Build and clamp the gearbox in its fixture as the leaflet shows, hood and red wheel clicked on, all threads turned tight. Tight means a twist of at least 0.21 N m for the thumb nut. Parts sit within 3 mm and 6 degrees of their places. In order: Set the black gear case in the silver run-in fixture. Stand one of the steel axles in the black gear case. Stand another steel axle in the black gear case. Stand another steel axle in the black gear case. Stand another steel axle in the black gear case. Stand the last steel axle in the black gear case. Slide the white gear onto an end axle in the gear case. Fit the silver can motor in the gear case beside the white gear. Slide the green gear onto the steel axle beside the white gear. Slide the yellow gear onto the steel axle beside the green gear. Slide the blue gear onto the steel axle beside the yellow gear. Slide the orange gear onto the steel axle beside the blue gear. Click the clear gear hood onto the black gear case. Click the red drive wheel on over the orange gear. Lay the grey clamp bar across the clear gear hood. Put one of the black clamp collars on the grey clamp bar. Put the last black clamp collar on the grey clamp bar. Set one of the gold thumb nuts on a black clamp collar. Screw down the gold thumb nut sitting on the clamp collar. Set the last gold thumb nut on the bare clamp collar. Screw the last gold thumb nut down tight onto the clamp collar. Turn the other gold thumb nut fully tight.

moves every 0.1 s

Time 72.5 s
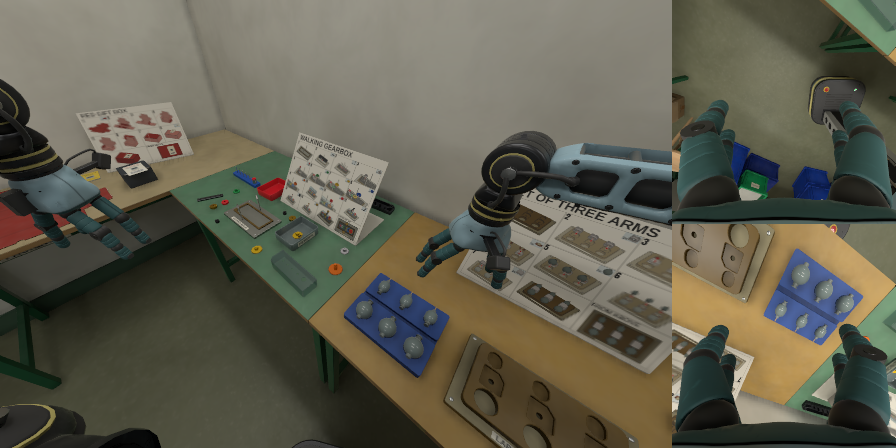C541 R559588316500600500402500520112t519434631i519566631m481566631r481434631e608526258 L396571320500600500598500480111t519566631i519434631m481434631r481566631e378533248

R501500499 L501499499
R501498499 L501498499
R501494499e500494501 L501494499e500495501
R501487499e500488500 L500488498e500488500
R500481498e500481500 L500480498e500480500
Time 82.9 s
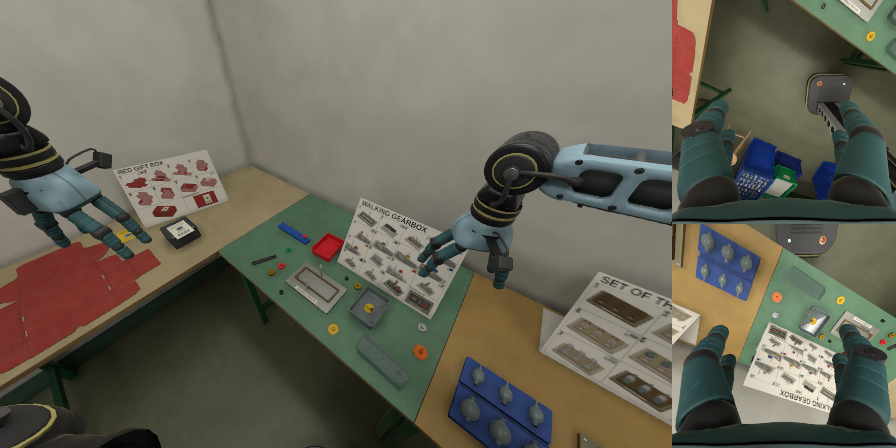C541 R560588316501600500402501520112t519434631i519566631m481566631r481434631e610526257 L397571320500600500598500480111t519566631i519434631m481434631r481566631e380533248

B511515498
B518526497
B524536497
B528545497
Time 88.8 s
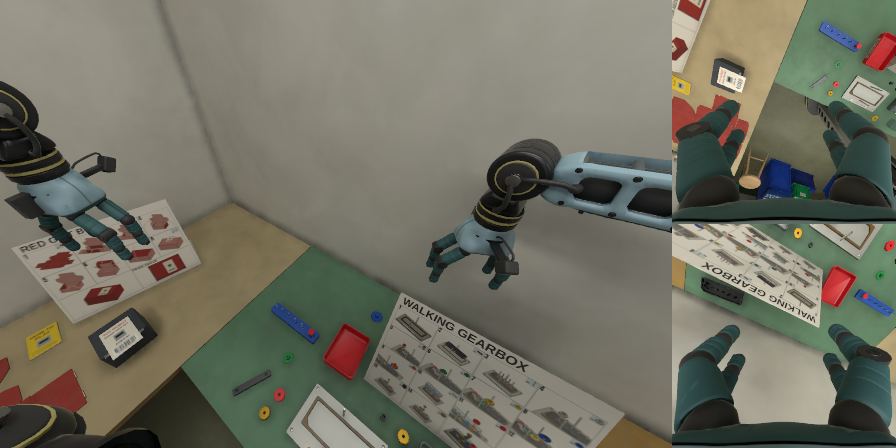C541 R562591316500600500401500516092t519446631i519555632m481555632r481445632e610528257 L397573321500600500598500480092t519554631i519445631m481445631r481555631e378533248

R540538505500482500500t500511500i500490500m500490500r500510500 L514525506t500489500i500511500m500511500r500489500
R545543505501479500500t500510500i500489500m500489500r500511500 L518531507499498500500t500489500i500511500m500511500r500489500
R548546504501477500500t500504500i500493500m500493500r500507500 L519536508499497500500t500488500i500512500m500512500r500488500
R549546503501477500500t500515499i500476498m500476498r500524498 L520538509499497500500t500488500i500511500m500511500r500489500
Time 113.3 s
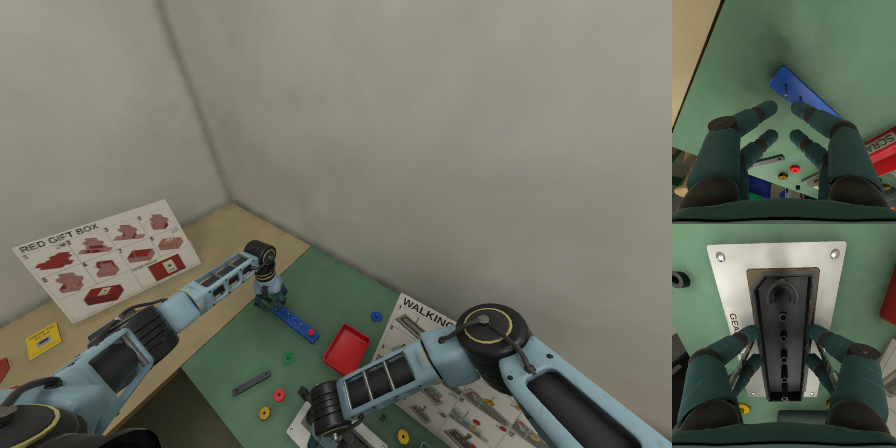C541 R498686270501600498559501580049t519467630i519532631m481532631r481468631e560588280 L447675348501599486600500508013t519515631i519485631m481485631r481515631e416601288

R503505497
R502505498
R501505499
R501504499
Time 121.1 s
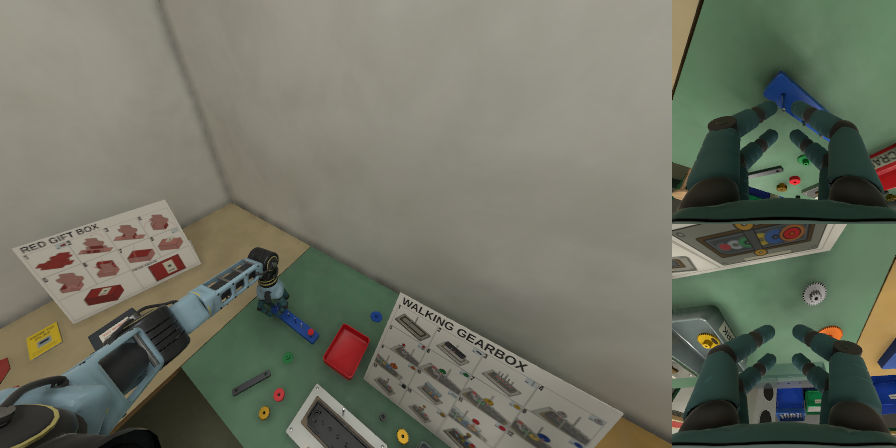C541 R586680230478596480569500428017t519483631i519517631m481517631r481483631e626563210 L447683348501599486600500508013t519515631i519485631m481485631r481515631e419602289

R533508488499518501500
R519505493499510500500
R509502497500505500500
hold
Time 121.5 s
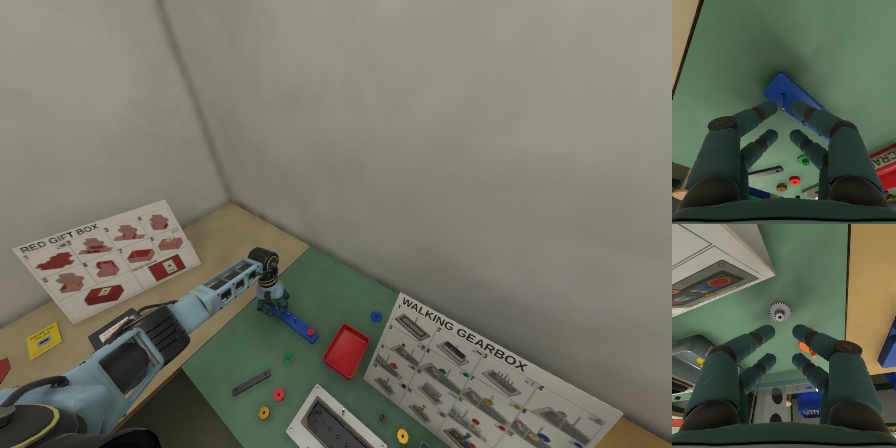C541 R594682228474595483557500418017t519483631i519517631m481517631r481483631e625561208 L447683348501599486600500508013t519515631i519485631m481485631r481515631e419602289

hold
R499499499
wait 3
Lt500495500i500505500m500505500r500495500
hold
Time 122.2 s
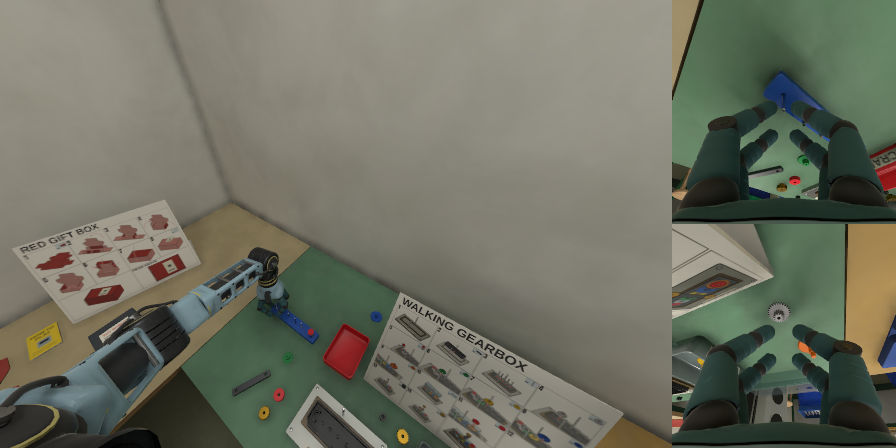C541 R595682227474595483556501417017t519483631i519517631m481517631r481483631e625561207 L447683348501599486600500508011t519514631i519486631m481486631r481514631e419602289

Lt500495500i500505500m500505500r500495500
L500499500t500495500i500505500m500505500r500495500
Lt500495500i500505500m500505500r500495500
Lt500499500i500501500m500505500r500495500
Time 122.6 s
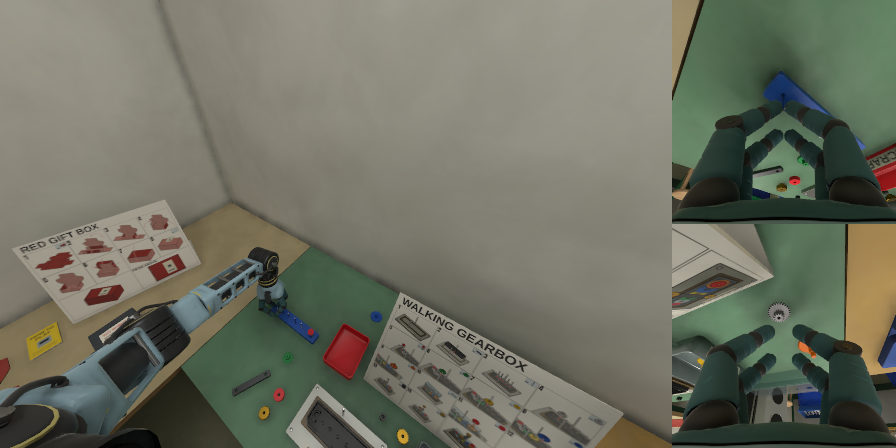C541 R595682228474595483556501417017t519483631i519517631m481517631r481483631e625561207 L447683348501599486600500508001t519508631i519491631m481492631r481508631e419602289

L499500499t500498498i500505497m500503498r500497498
Lt500497498i500507496m500504497r500496497
L499500499t500495498i500508497m500506497r500494497
hold
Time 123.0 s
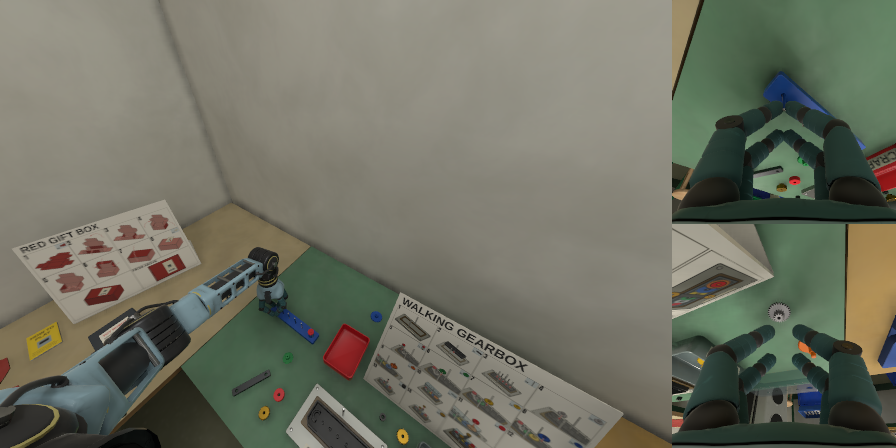C541 R595682227474595483556501417017t519483631i519517631m481517631r481483631e625561207 L447683348501599486600500508000t519508631i519492631m481494630r481506630e419602289

hold
L499493499m500505498r500495498
L500484499
L501472495
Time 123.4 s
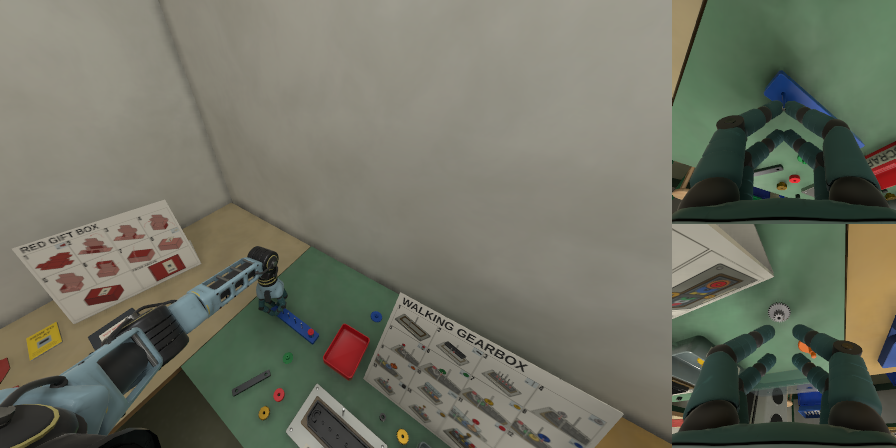C541 R595682227474595483556501417017t519483631i519517631m481517631r481483631e625561207 L447681348501599486600500508000t519508631i519492631m481494631r481506631e418602289

L505463490
L512462477500502500500
L520467463
L528478450499504500500
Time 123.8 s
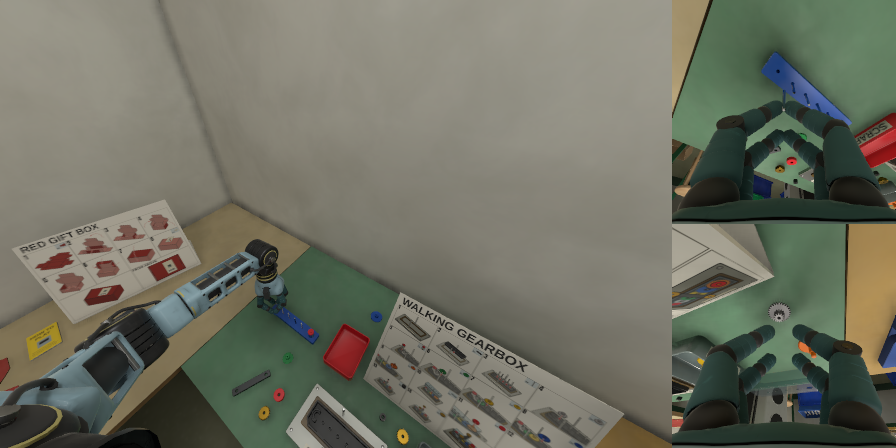C541 R595682227474595483556500417017t519483631i519517631m481517631r481483631e625561207 L451669343501599487600500507000t519508631i519492631m481494631r481506631e411600286

L532488442499504500500e486509478
L535495438499504500500
L536499437499504500500
L536501437498504500500
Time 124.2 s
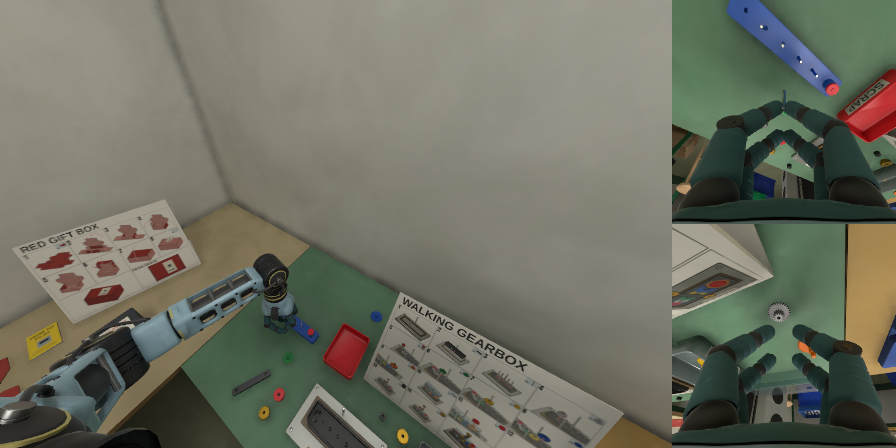C541 R595682228474595483556501417017t519483631i519517631m481517631r481483631e625561207 L460666327500599488600501503000t519508631i519492631m481494631r481506631e406603279

L536501437498504499500
L536501437499504499500
L536501437499504499500
L536502436499504500500e513517483
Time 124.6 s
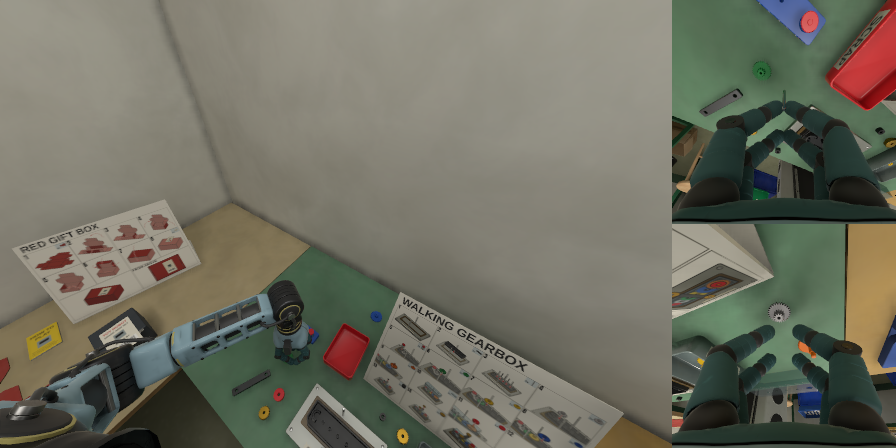C541 R595682228474595483556501417017t519483631i519517631m481517631r481483631e625561207 L473667304499599487600500498000t519508631i519492631m481494631r481506631e407607274

L536502437499504500500e516518483
L536501438499504499500e519518485
L535502439499504499500e519514493
L532508443500504499500e519512495
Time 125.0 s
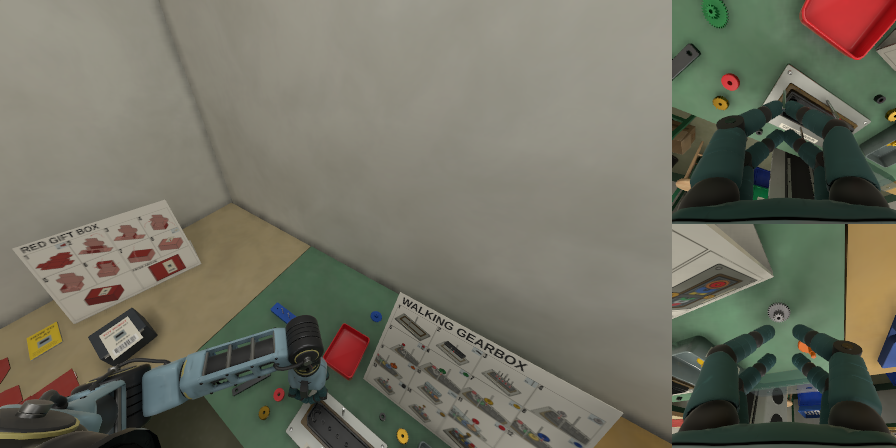C541 R595682228474595483556501417017t519483631i519517631m481517631r481483631e625561208 L484668287499599486600500494000t519508631i519492631m481494631r481506631e413613269

L527514451500504500500e518509499
L519518465e514505502
L511518479e509502503
L504514490
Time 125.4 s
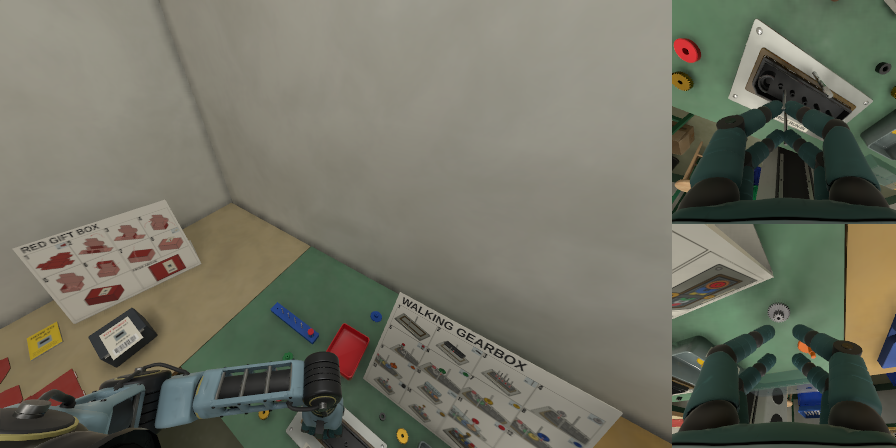C541 R594682228474595483556501417017t519483631i519517631m481517631r481483631e625561208 L492673271498599487599501490000t519508631i519492631m481494631r481506631e418615270

hold
hold
hold
hold
hold
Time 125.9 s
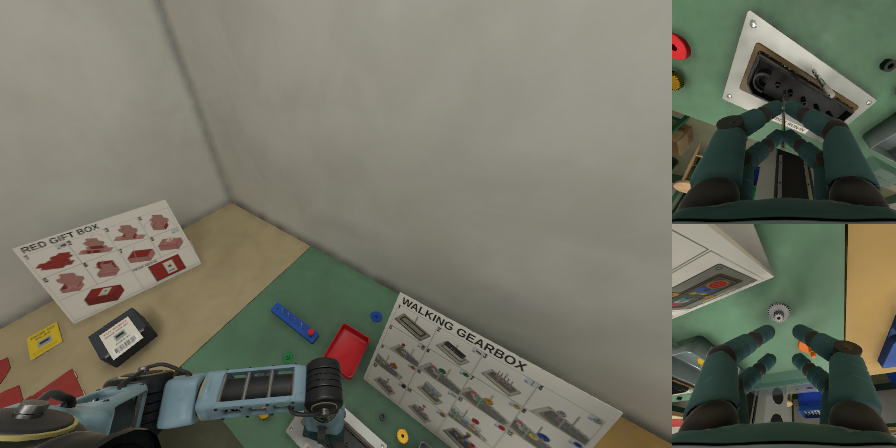C541 R595682228474595483556501417017t519483631i519517631m481517631r481483631e625561208 L493675270498599486599501490000t519508631i519492631m481494631r481506631e418615270

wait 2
L498500500
L497502500
L496503500501500500500
L495504500
L495504500502500501500
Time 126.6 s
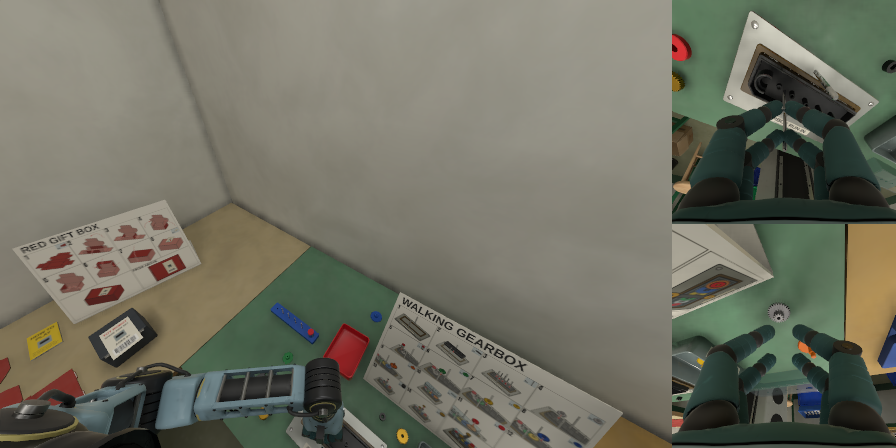C541 R595682228474595483556501417017t519483631i519517631m481517631r481483631e625561208 L492676270498599487599501490000t519508631i519492631m481494631r481506631e417615269

L495505500
L495505499t500496499m500504498r500496498
L496505499501500501500
L497504498
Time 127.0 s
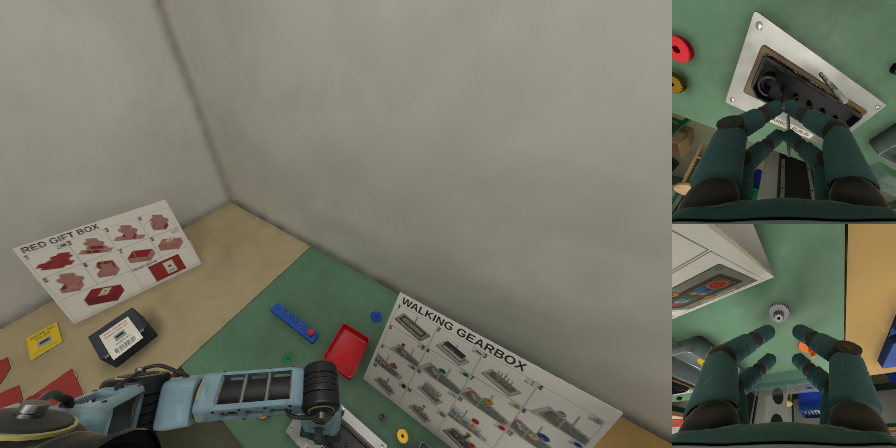C541 R595682228474595483556501417017t519483631i519517631m481517631r481483631e625561208 L491677270497599488599502490000t519508631i519492631m481494631r481506631e417615269

L498504498
L498504498
L498504498
L498504498
